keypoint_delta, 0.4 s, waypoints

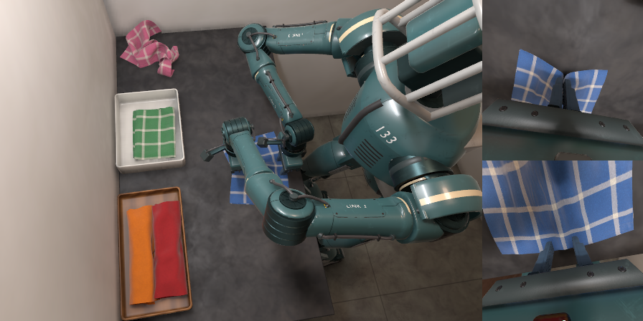R 190 1048 468, -6 100 -1, -16 0 99, 37. L 46 1007 447, 5 100 1, -16 0 99, 4. Camera 1063, 5 91 42, 100 -6 0

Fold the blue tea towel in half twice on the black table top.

R500504500499500505501500495 L500498500501500496499500504
